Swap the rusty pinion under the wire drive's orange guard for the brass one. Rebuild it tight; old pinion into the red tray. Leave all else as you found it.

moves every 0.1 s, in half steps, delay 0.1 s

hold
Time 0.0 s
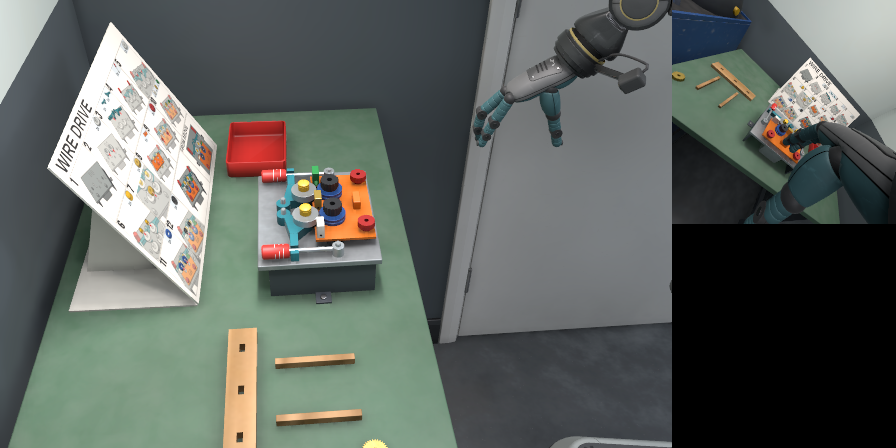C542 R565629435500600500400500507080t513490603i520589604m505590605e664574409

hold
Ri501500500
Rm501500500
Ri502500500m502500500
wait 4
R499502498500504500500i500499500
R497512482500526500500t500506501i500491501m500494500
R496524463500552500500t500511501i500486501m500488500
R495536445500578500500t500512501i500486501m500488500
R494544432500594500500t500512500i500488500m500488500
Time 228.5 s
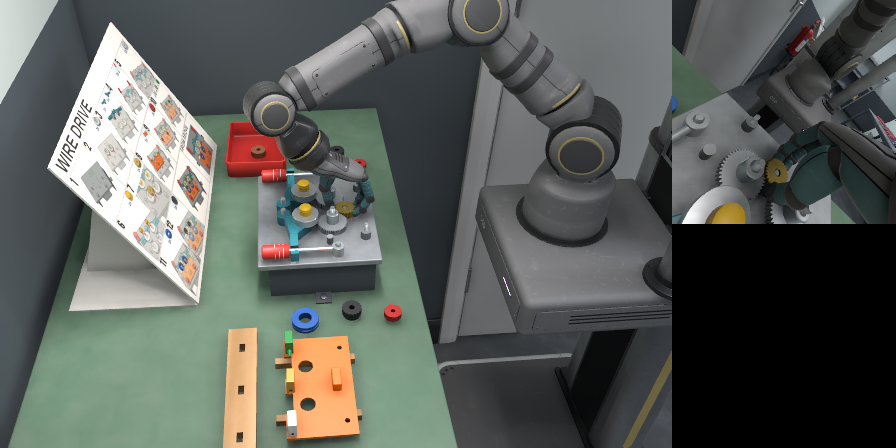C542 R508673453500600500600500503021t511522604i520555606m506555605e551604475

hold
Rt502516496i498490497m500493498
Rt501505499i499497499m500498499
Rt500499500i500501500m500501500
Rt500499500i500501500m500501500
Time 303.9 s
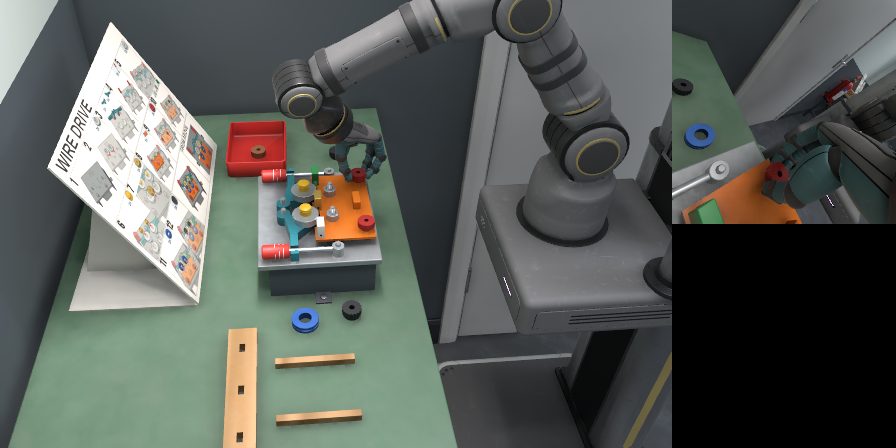C542 R513668468500600501589499545018t513522604i520552605m506553605e563592460

R499500496498402499500t500499500i500502500m500502500
R499498496498364499500t500499500i500502500m500502500
R499496496500344500500t500498500i500503500m500503500
R499496498500336500500t500496500i500506500m500505500
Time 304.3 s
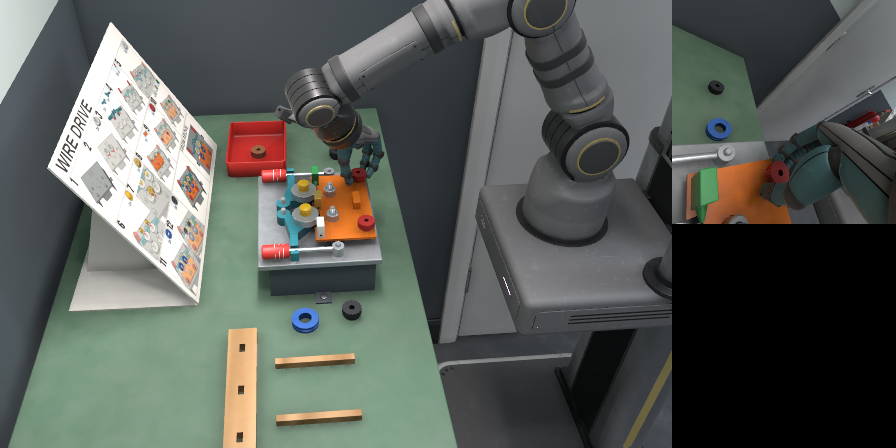C542 R513668468500600500558500581023t513519605i520555606m506556605e572588459

R499496498501334498500t499498500i500507499
R501496498502332499500i500504500
R500498500502332501500
R502498501502332501500t500501500m500501500
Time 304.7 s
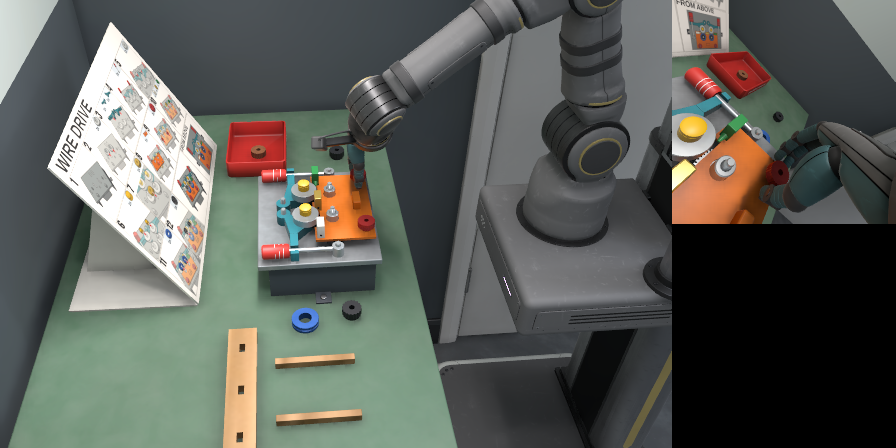C542 R513668468500600500474500596031t513517605i520561605m506560605e591583462

R502500501500336500500
R502498499499352502500
R500496500499368504500
R498494501499382504500
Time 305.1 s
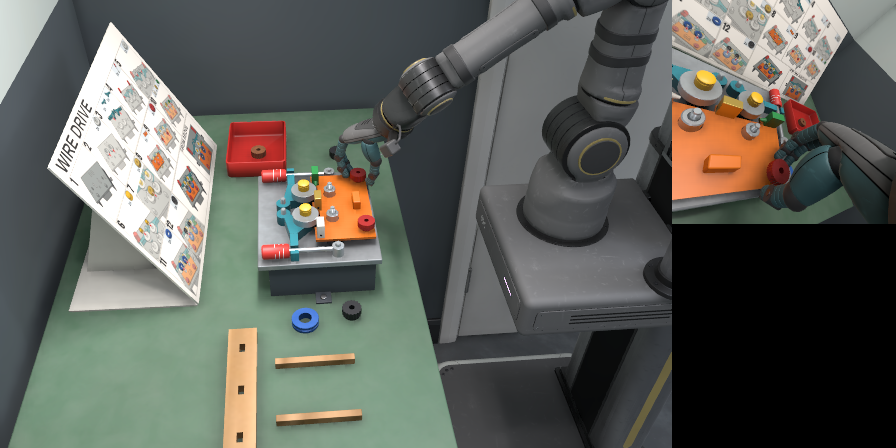C542 R514668467502600500410502544030t513518605i520561606m506561605e606583467

R495494505499390504500
R495496505499392504500e502528627
R497500503499392502500
R499502502499378502500e471570677
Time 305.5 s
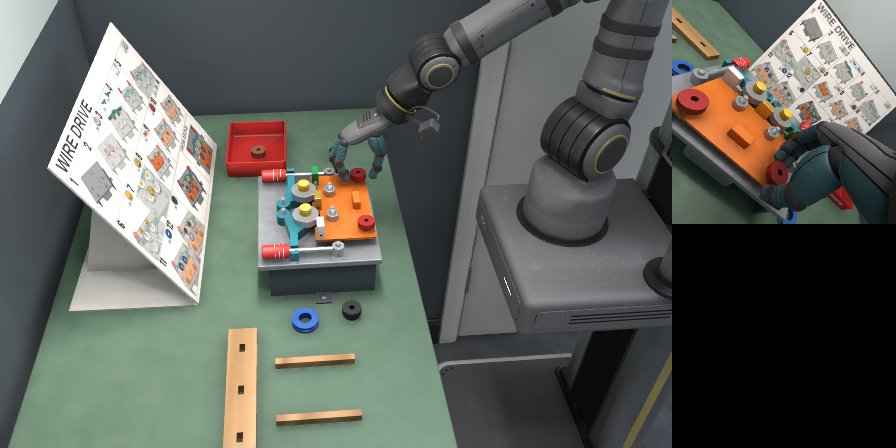C542 R513667468500600500401500485030t513518605i520561606m506561605e608586483

R499506502500360500500
R500510500501344498500
R500514500501336498500
R500514500501334498500
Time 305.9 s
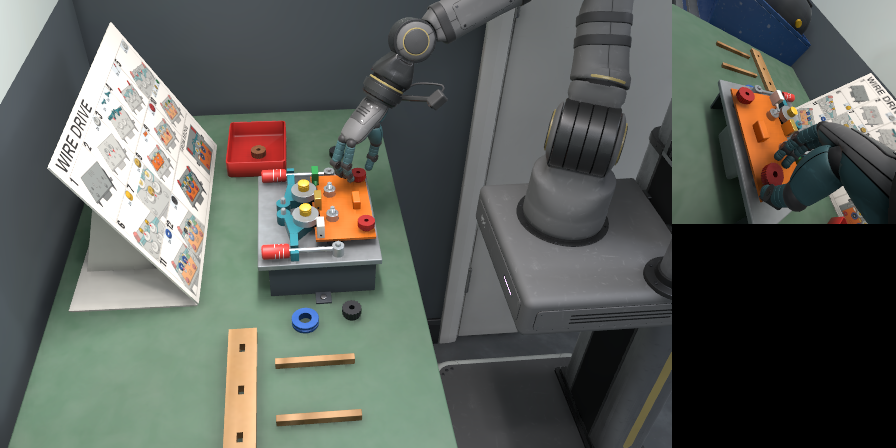C542 R513666468499600500436500423030t513518605i520561606m506561605e599601510

R500510500501332498500
R498506499501332498500
R498504499501332498500
R498502501501334498500
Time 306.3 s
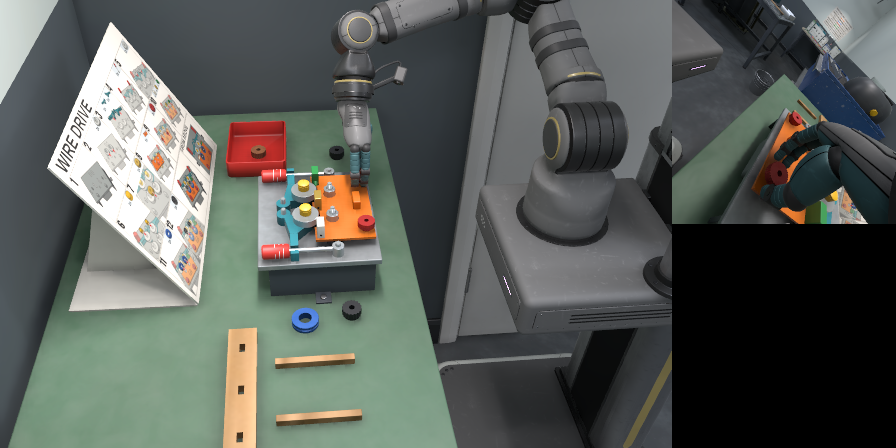C542 R513668468499600500520500402030t513518605i520561606m506561605e576616517

R498500501501336498500e376526438
R498496499501374498500
R498494499501422498500
R500494500502464501500
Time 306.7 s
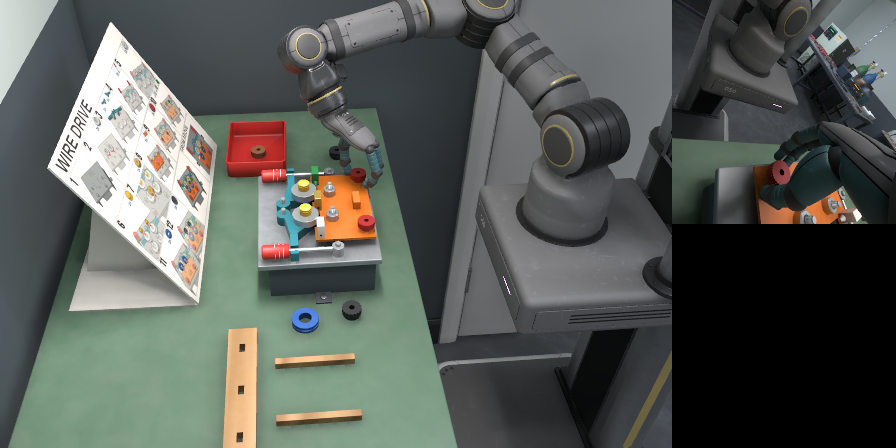C542 R513669468501600499584499446030t513518605i520561606m506561605e560620509

hold
R500496500
hold
Rt500502500i500497500m500498500
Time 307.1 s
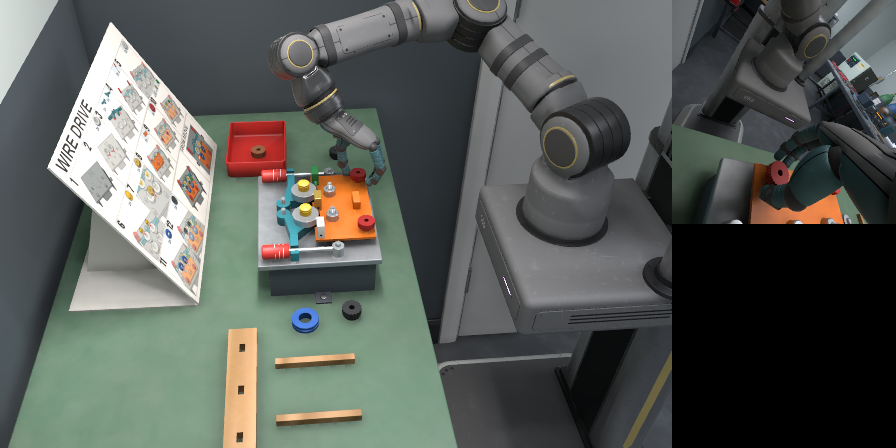C542 R513668468500600500589500454030t513518605i520561606m506561605e559620508

Rt500506500i500494500m500495500
Ri500494500
Rt500505500i500494500m500495500
Rt500500499i500494500m500495500
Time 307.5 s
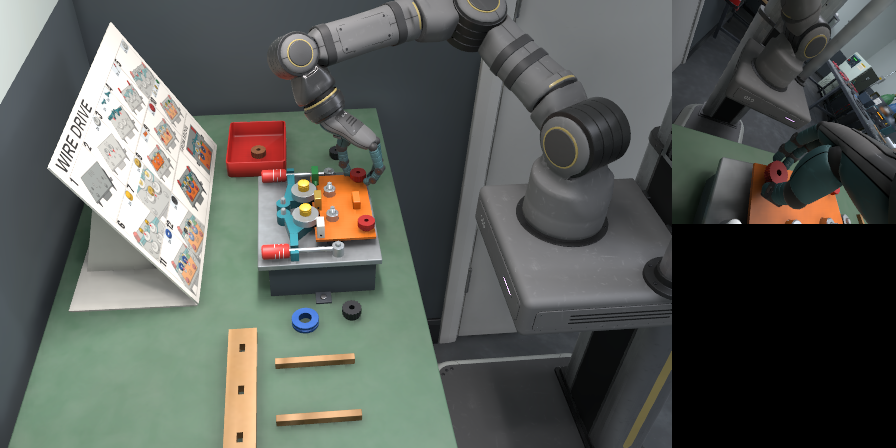C542 R513668468500600500589500454022t513521605i520556606m506557605e559620508

Ri500499500m500495500
R500500500500502500500t500508498i500496499m500498499
R498500501500540500500t501517496i499493497m499495497
R498500501500588500500t502520495i499491497m499494497
R499500502500630500500t501516496
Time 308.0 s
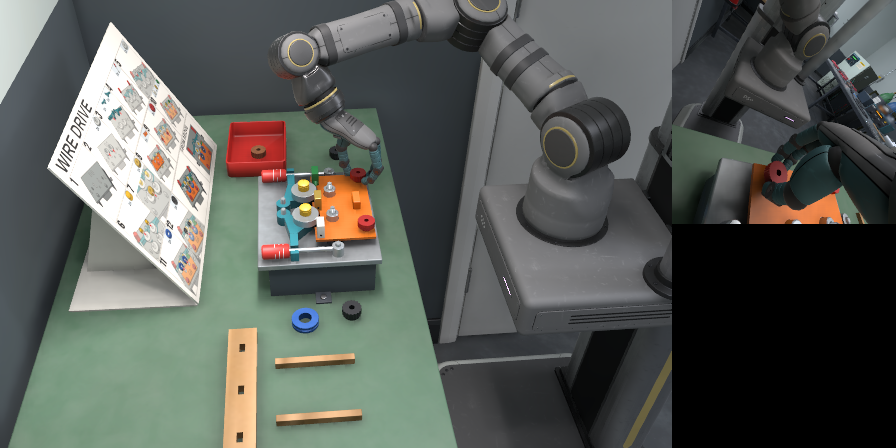C542 R513668468500600500584500447019t512523604i520554606m505554605e562619510

R500498500498654499500t502515496
R500498500498664499500t503517495i498490497m500493497
R500498500498666499500t504519494i498489497m500492497e649424502
R500498500498668501500t504521493i498489496m500491496
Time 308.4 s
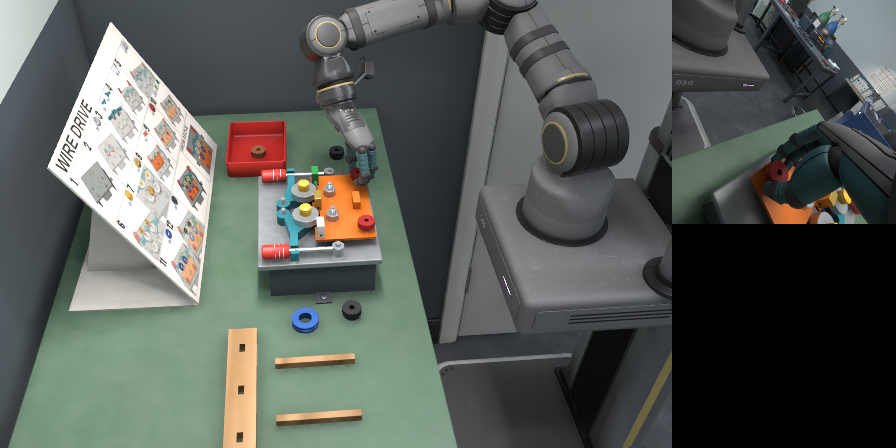C542 R513668468500600501522501402018t512523604i521553605m505554605e581611515

R500498500498668501500
R500498500498668501500i497489496
R500498500498666501500
R500500500498654501500
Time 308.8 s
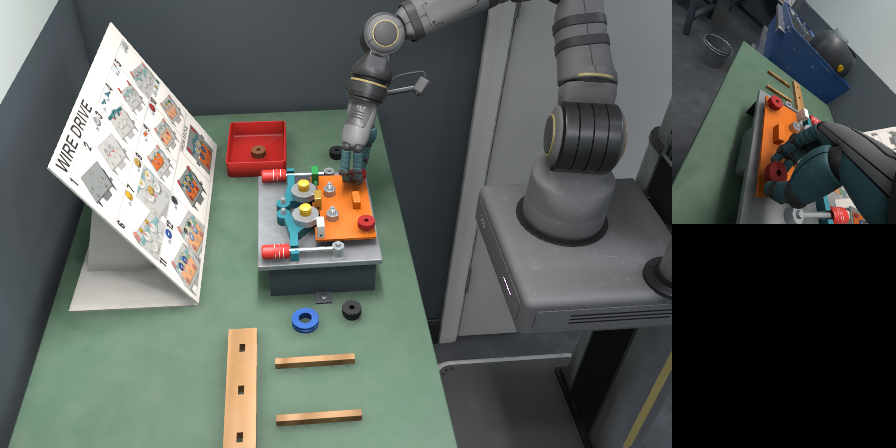C542 R513667468500600501438500422018t511523604i521553605m505554605e602595502

R500504500498638499500e546426334
R500508500498624499500e524450355
R500508500498614499500e509468372
R500506500498610501500
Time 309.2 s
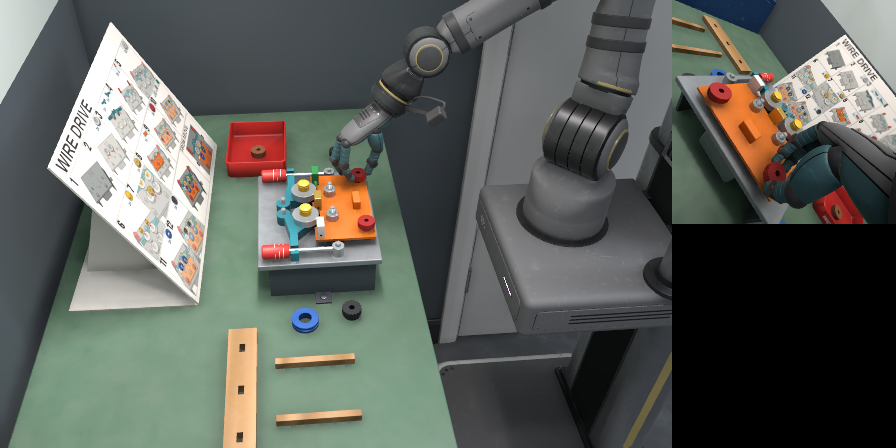C542 R513667468500600501401500485018t512523604i520554605m505554605e608584478

R500506500498608501500
R500506500498620499500
R500506500500638500500
R499504502502654501500
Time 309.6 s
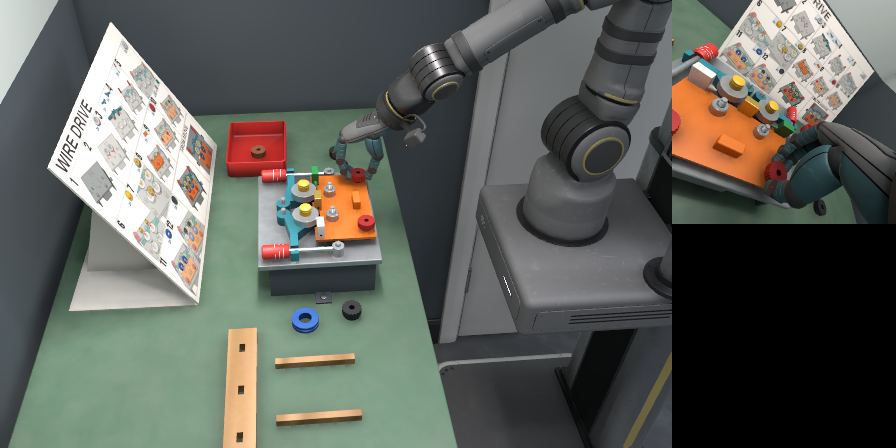C542 R513667468501600499410501543017t512524604i520554605m505555605e605582465

R500504500504664501500
R500502500504668501500
R500504500504668501500
R500504500502668499500
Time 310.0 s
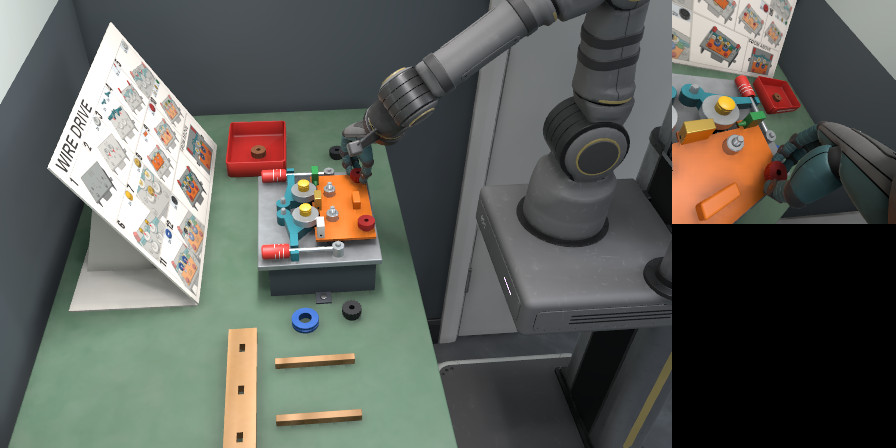C542 R513668468500600499473501596017t512524604i520554605m505554604e586583461

R500504500502668499500
R500504500501668498500
R500504500501666498500t505521493i498488496m500492497
R501504498501632496500
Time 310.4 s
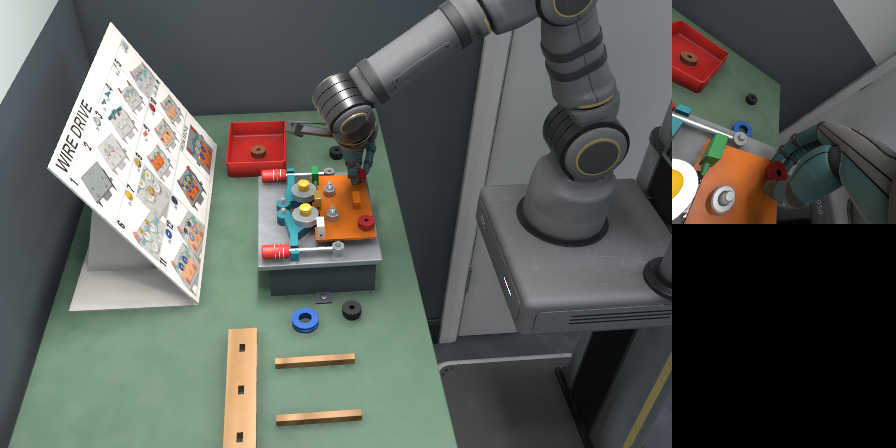C542 R513668468499600500558501581017t512524604i520554605m505554604e568590460

R501502498499584496500
hold
R500502500
hold
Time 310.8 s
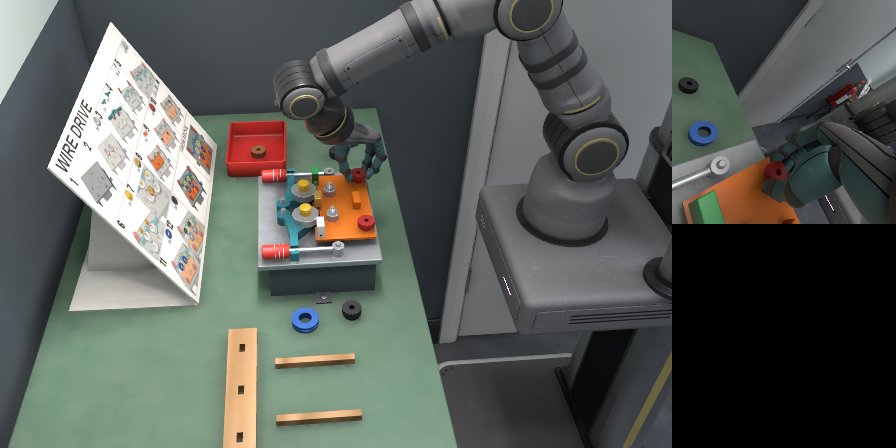C542 R513668468500600500589500547017t514524604i520554605m505554604e563593461

R500502500500502500500
Rt502521493m500493498
hold
R499500502
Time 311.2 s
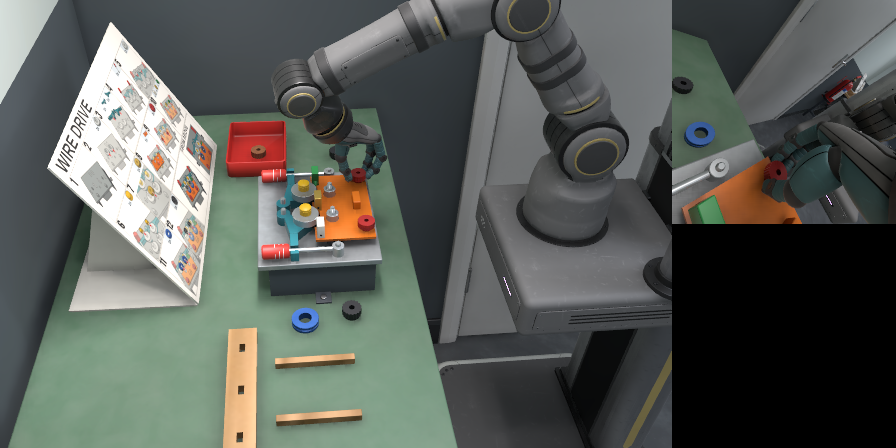C542 R513668468500600501589500545017t514523604i520554605m505554604e563593461

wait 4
R500502500t501511497i499494498m500496499
R500502500498492499500t501500500i500499500m500499500
R500504500498450499500t500499500i500501500m500501500
R500502500498402499500t500499500i500502500m500502500
R499500498500362500500t500499500i500503500m500503500
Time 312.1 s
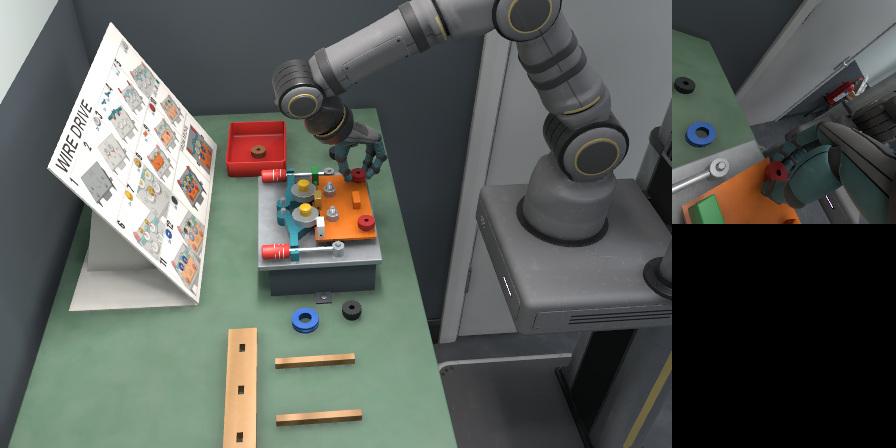C542 R513668468500600500584500555021t514521605i520555606m505555605e565591460

R499498498500344500500t500498500i500503500m500503500
R501496498502336501500t499496500i500505500m500505500
R500496500502332501500t499497500
R500496500502332501500
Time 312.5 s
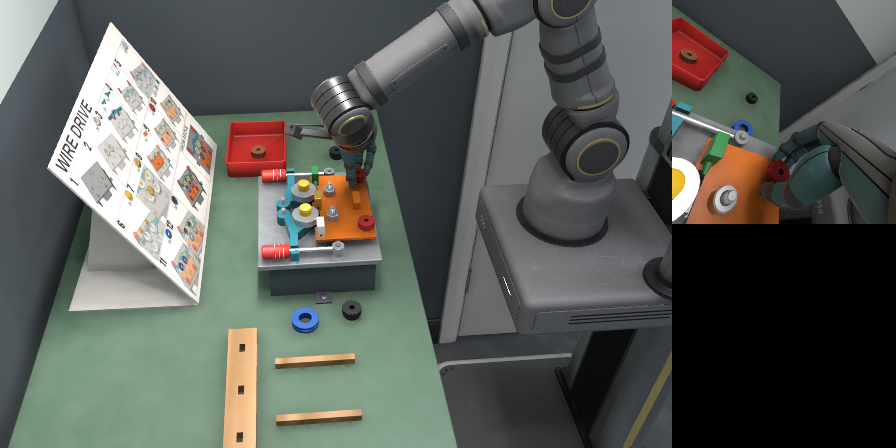C542 R513668468500600499518501598028t514519605i520559605m505559605e581585460

R500498500502332499500i500501500
R502498499502334499500m500500501
R502498499500336500500
R502498499499350502500
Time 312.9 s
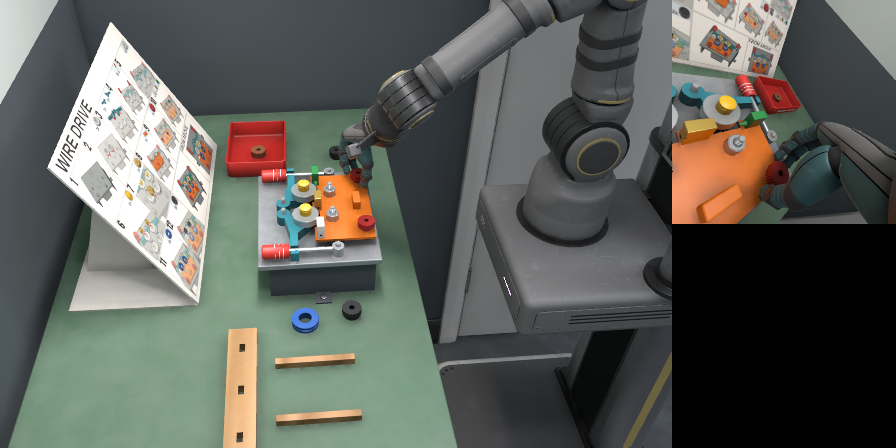C542 R513668468501600500435501576031t513518605i520561605m505561605e600582463

R500496500499368504500
R497494503498382506500
R495494505498392506500
R495496505499394504500
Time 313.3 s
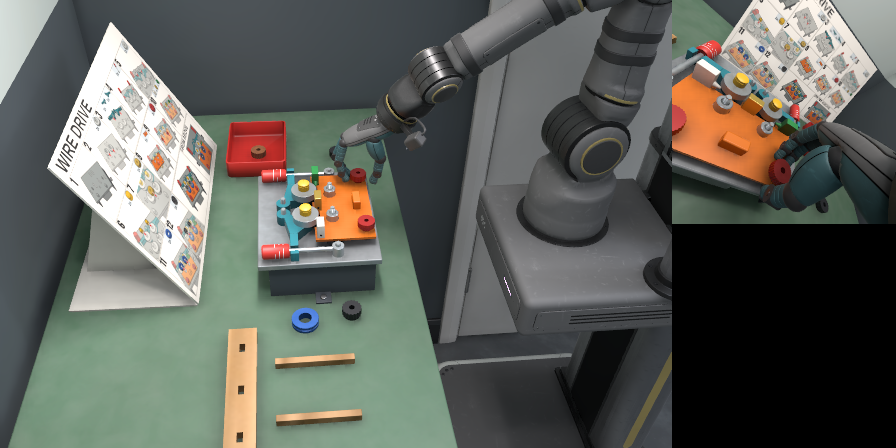C542 R514668467501600500401501514031t513517605i520561605m505561606e608583472

R497500503501394502500e488538640
R497502503502382501500
R499506502500364500500
R499508502499348498500
